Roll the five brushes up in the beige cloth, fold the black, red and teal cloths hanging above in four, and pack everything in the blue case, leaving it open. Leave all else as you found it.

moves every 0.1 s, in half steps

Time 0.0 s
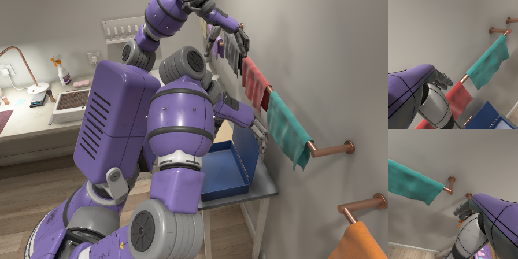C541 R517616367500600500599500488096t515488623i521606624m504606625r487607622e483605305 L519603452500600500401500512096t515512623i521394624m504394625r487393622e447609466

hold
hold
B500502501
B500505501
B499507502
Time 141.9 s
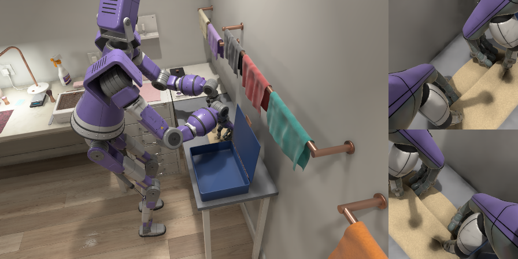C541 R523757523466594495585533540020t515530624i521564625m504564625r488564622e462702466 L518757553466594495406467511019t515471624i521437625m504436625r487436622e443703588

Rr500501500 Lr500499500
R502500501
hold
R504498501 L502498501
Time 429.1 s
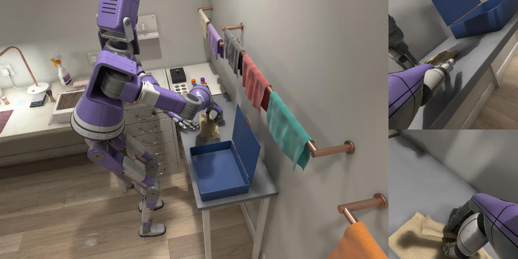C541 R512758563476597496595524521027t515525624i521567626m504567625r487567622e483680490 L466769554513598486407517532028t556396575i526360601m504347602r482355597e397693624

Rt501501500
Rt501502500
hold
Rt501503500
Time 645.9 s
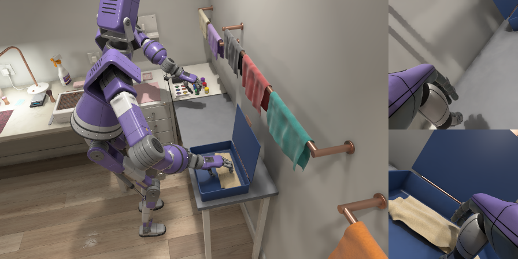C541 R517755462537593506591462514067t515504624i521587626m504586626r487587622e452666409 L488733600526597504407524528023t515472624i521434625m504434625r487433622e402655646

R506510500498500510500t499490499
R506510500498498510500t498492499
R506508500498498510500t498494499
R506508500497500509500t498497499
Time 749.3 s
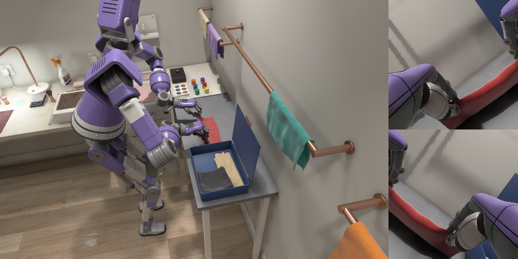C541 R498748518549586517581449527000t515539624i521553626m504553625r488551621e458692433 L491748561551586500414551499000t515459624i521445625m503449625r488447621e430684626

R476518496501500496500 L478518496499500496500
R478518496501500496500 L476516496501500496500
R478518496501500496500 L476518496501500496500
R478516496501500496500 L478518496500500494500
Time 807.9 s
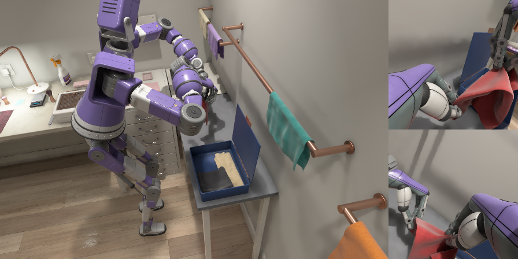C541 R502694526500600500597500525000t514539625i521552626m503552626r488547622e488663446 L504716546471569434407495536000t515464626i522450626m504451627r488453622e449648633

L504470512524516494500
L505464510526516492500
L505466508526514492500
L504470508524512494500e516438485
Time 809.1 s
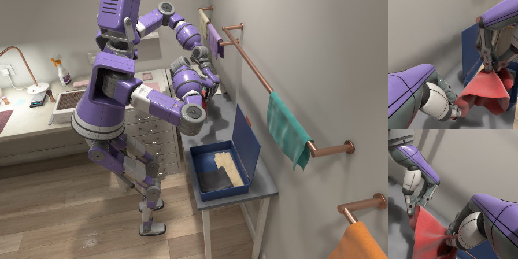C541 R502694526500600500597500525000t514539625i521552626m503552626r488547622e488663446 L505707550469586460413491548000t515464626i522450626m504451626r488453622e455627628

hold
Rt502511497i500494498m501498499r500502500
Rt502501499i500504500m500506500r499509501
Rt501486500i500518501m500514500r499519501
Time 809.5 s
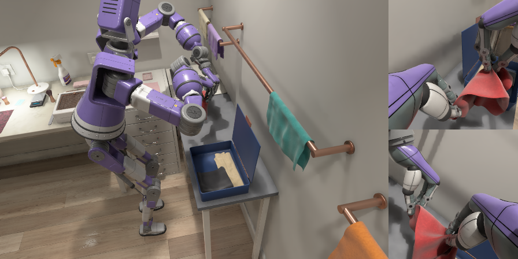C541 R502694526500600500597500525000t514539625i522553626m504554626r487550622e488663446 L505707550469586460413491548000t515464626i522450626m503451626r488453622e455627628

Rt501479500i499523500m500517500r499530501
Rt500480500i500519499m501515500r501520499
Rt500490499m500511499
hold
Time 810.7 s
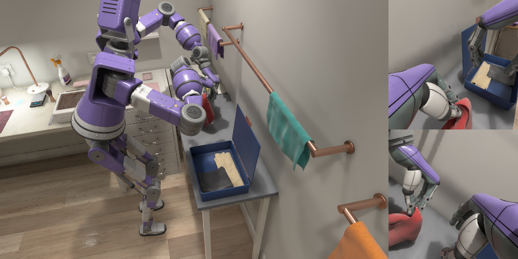C541 R502694526500600500597500525044t515518624i521576625m504576625r488576622e488663446 L506707550469586460413491548000t515464626i522450626m504451626r488453622e455627628

R501498496502498501500
R502494488504494501500 L500498500
R502488477508490503500 L500492500503500497500e497494501
R503484469511486504500 L498482499508498495500e496476499
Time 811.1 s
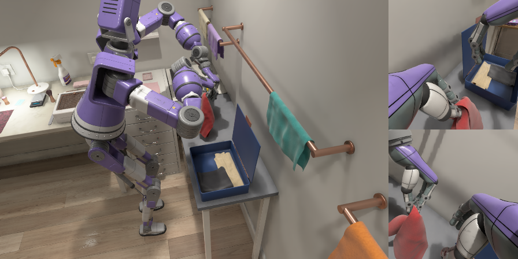C541 R502692523498600504595501530044t515518624i521576625m504576625r488577622e487663442 L506706550471587461412492547000t515464626i522450626m504451626r488453622e455626628

R503480463513482505500 L498470499514498490500e500448487
R503482461515480505500 L496458499519500488500e499430478
R505490462516478508500 L494450500524500485500e492422480
R507502464517476511500 L493444502528498482500e487432483
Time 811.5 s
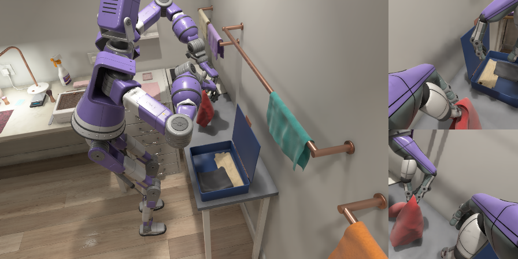C541 R503690515492599513590501544044t515518624i521576625m504576625r488577622e478659426 L505697550479594474411493546000t515464626i522450626m504451626r488453622e454614625

R508510467517476511500 L494442500528498482500e485450488
R510516467519474513500 L495440496528496482500e484466496
R512522468519474513500 L495442492524492485500e491480497
R513522471519476513500 L494440487522488487500t501486496e496482494
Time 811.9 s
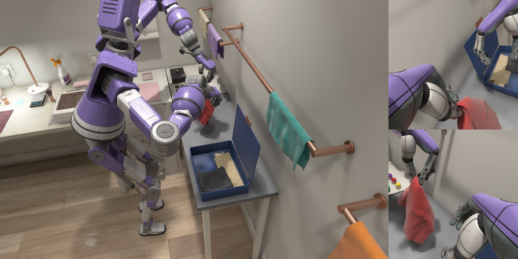C541 R504693509481595523580502560044t515518624i521576625m504576625r488577622e467657415 L504685550492599491409496541000t515464626i522450626m504451626r488453622e451606624

R510526472519478513500 L492440480518484492500e504486489
R511528476521480514500 L491442473515482495500e511482481
R511532481522486516500 L490440469513480494500
R511534487524494517500 L491440467511478493500
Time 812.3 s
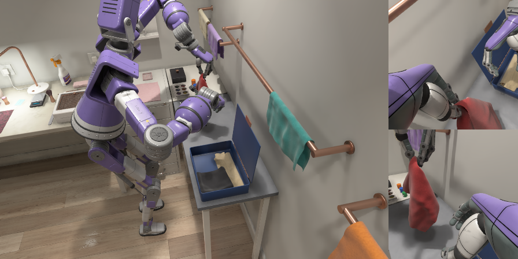C541 R506699505467588534572500569044t515518624i521576625m504576625r488577622e462657411 L503673545498600500404498528000t515463626i522450626m503451626r488453622e453602620

R510544491525500520500 L489442466510478495500e514460454
R508544495524506521500 L489446471510480497500e515472459
R508546496523508523500 L491452473510482497500e513474464
R510544497522508521500 L493460478508484496500e512480466
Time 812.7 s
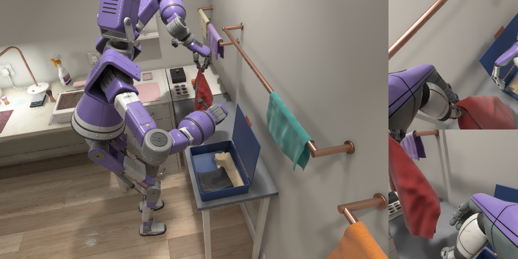C541 R508707505456575550575500566044t515518624i521576625m504576625r488577622e460662411 L501662540500600507401499513000t515463626i522450626m503451626r488453622e455595611

R507540498519508518500 L495472483505490498500e512492479
R504532499516506514500 L497484490503494499500e509500488
R503524499513504511500 Le506502496
R502514501506502506500 L500500500
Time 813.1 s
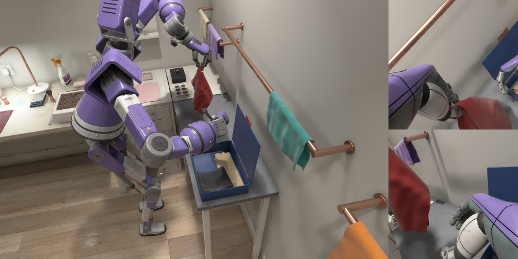C541 R508713505452565559577500564044t515518624i521576625m504576625r488577622e458668413 L500659538501600508400500509000t515463626i522450626m503451626r488453622e457594608

hold
R500502500
R500500500500500500500
hold
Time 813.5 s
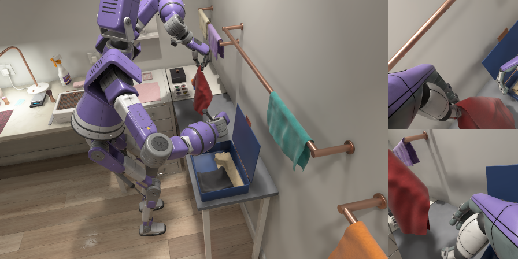C541 R509713505452565559577500563044t515518624i521576625m504576625r488577622e458668414 L500659538501600508400500510000t515463626i522450626m503451626r488453622e457594608

hold
hold
hold
hold
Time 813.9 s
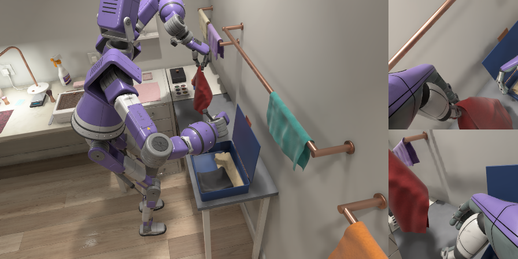C541 R509713505452565559577500563044t515518624i521576625m504576625r488577622e458669414 L500659538501600508400500510000t515463626i522450626m503451626r488453622e457594608

hold
hold
hold
hold
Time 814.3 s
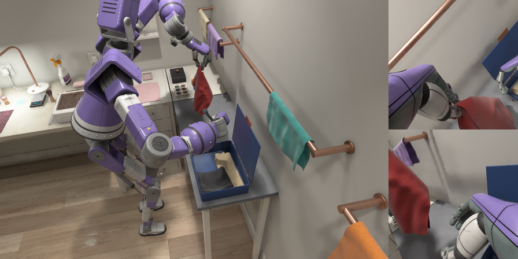C541 R509713505452565559577500563044t515518624i521576625m504576625r488577622e458669414 L500659538501600508400500510000t515463626i522450626m503451626r488453622e457594608

hold
hold
hold
hold
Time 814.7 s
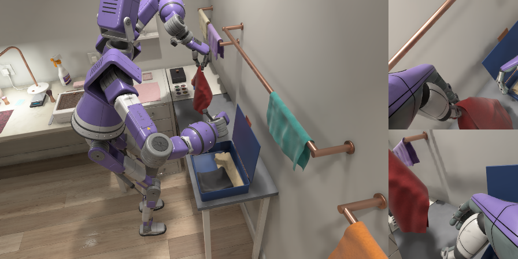C541 R509713505452565559577500563044t515518624i521576625m504576625r488577622e458669414 L500659538501600508400500510000t515463626i522450626m503451626r488453622e457594608

hold
hold
hold
hold
L500500500500502500500
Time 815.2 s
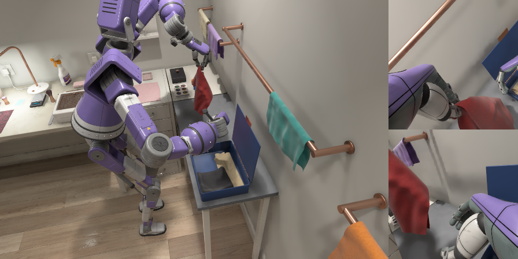C541 R509713505452565559577500563044t515518624i521576625m504576625r488577622e458669414 L500659538501600508400500510000t515463626i522450626m503451626r488453622e457594608

R500498500 L500500500500504500500
R499494502 L500500500500508500500
R501492503502502501500 L500500500500510500500
R501490504 L498500499500514500500
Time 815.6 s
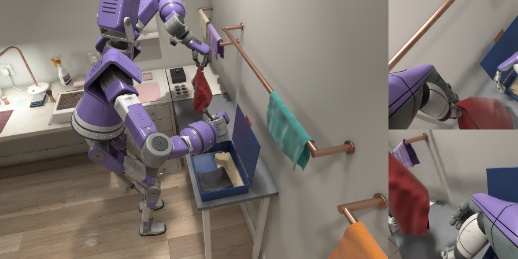C541 R509712505452564560578500563044t515518624i521576625m504576625r488577622e458668413 L500659538502600508401500515000t515463626i522450626m503451626r488453622e457594610

R501490504 L498500499500518500500
R501488504500502500500 L498500499500522500500
R501488504501502503500 L498500499500524500500
R501486504 L497500497500528500500
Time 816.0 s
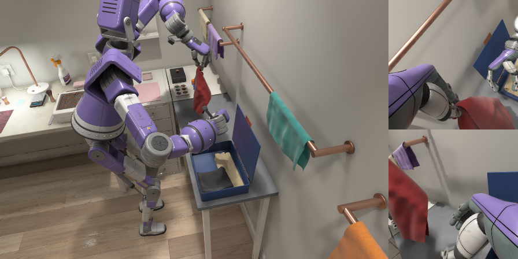C541 R509710506452563561578500562044t515518624i521576625m504576625r488577622e458668413 L500659538503600508405500531000t515463626i522450626m503451626r488453622e456597613

R502486505502502501500 L498500499500530500500
R502488505 L498500499500532500500
R501488504502502501500 L498500499499532502500
R501488504 L498498499499534502500e489512519
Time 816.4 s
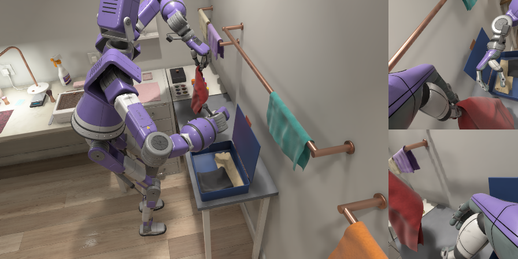C541 R509707507452562562579500561044t515518624i521576625m504576625r488577622e459667413 L499659537504600508414500552000t515463626i522450626m503451626r488453622e454601618

R501488504502502501500 L497500497498534499500
R501488504500502500500 L497500497498534499500
R501488504499502502500 L496500499500534500500
R501490504499502502500 L498498499500534500500
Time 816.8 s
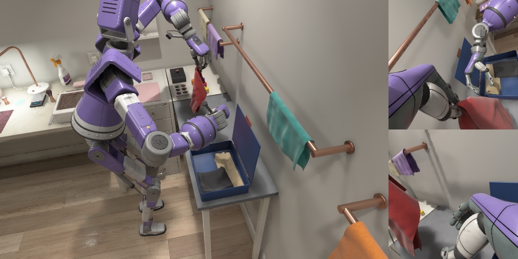C541 R509704508453562563580500560044t515518624i521576625m504576625r488577622e459666413 L499659537507600506430500571000t515463626i522450626m503451626r488453622e453604621

R501492504502502501500 L498500499500534500500
R501494503 L498502499500534500500
R502496501 L498500499500534500500
L498500499499534502500
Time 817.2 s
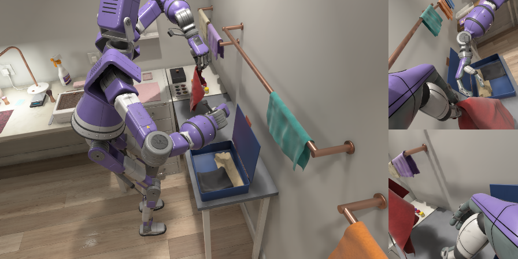C541 R509703509453562563581500559044t515518624i521576625m504576625r488577622e459666413 L498659537508600505449500586000t515463626i522450626m503451626r488453622e453609624

R500498500 L498500499499534502500
L498500499500534500500e506516502
Re503492497 L499500497500534500500
L497500497500534500500
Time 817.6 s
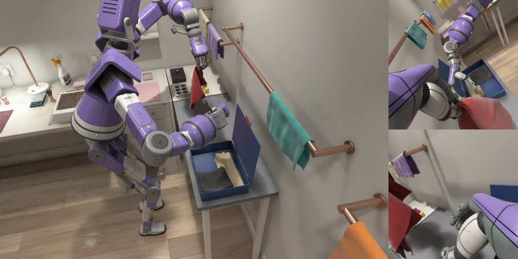C541 R509703509453562563580500559044t515518624i521576625m504576625r488577622e459665412 L498659536508600502471500596000t515463626i522450626m503451626r488453622e454613624

R500500500 L496500499500534500500
L498500499500534500500
L498500499500534500500
L498500499500532500500
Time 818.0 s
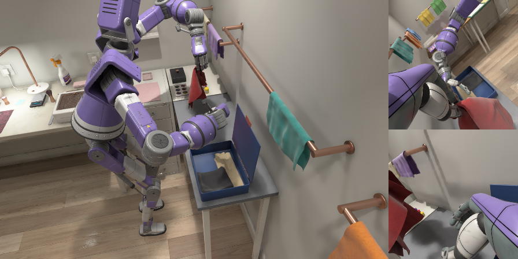C541 R509703509453562563580500559044t515518624i521576625m504576625r488577622e460665412 L498659536509600501491500600000t515463626i522450626m504451626r488453622e457617624

L498500499500532500500
L499500497500528500500e515510488
L498502499500526500500
L498500499500524500500
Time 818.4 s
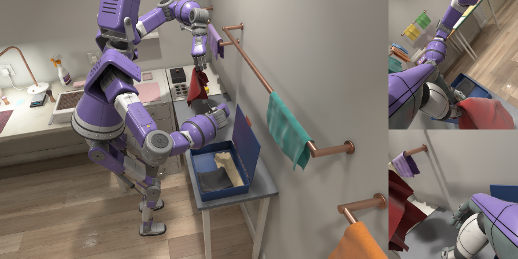C541 R509703509453562563580500559044t515518624i521576625m504576625r488577622e460665412 L497659536509600498514500599000t515463626i522450626m504451626r488453622e460620622

L498500499499520502500
L500500500502516501500
L500502500502512501500
L501500498500508500500
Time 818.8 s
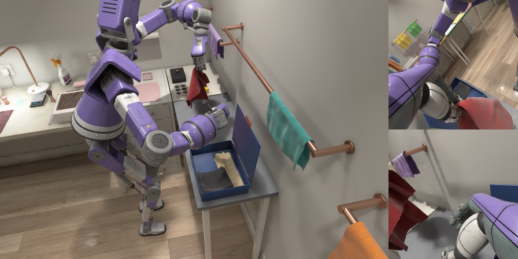C541 R509703509453562563580500559044t515518624i521576625m504576625r488577622e460665412 L497659536509600498524500597000t515463626i522450626m504451626r488453622e462622620

L500500500500506500500
hold
L500500500
hold
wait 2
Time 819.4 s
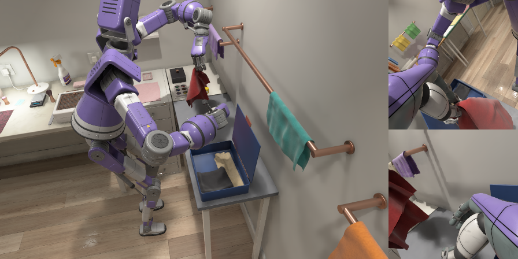C541 R509703509453562563580500559044t515518624i521576625m504576625r488577622e460665412 L497659535508600498527500596000t515463626i522450626m504451626r488453622e463622619

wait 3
R501498504
R500496511
R501494520
R502492529500498500500
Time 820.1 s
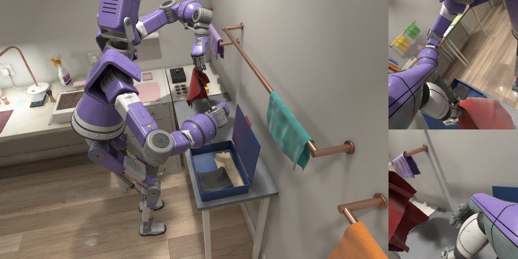C541 R510702511453562564580500559044t515518624i521576625m504576625r488577622e461665413 L497659535508600498527500596000t515463626i522450626m504451626r488453622e463622619

R504490537
R504488542500498500500
R503486546500498500500
R503486546500498500500
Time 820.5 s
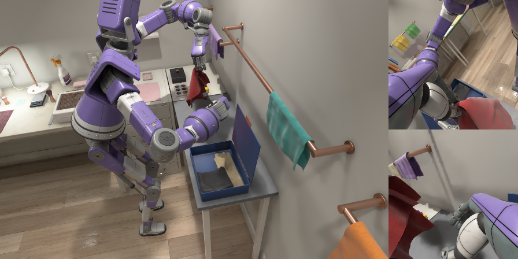C541 R510700519452562563579500561044t515518624i521576625m504576625r488577622e465667418 L497659535508600498527500596000t515463626i522450626m504451626r488453622e463622619

R503488546
R503488544500498500500
R500490542
R497494539
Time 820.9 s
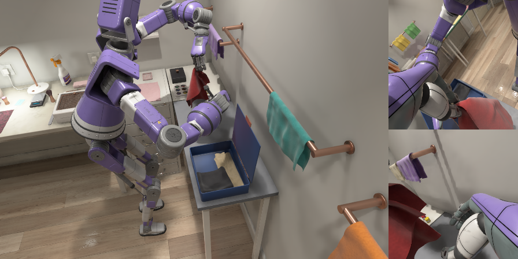C541 R511698528451561562579500562044t515518624i521576625m504576625r488577622e471668423 L497659535508600498527500596000t515463626i522450626m504451626r488453622e463622619

R492500533
R491502531
R489506524
R491508520
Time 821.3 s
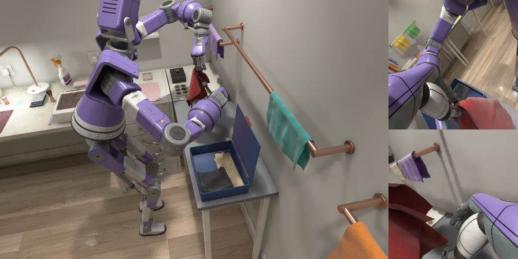C541 R509698534451561562579500562044t515518624i521576625m504576625r488577622e473669426 L497659535508600498527500596000t515463626i522450626m504451626r488453622e463622619

R489512517
R490512516
R488514515e506500506
R488512515
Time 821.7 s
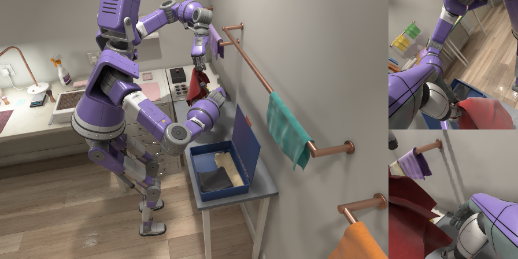C541 R507700537451561562579500562044t515518624i521576625m504576625r488577622e474670428 L497659535508600498527500596000t515463626i522450626m504451626r488453622e463622619

R491512514
R491510514
R491512512
R492510510
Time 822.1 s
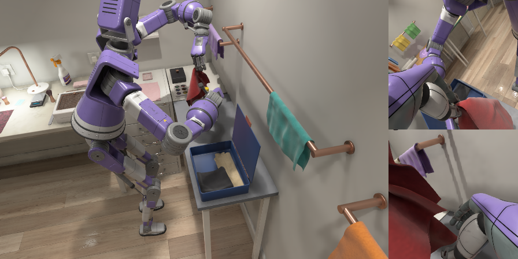C541 R505703540451561562579500562044t515518624i521576625m504576625r488577622e474671429 L497659535508600498527500596000t515463626i522450626m504451626r488453622e463622619

R495508507
R496504505
hold
hold
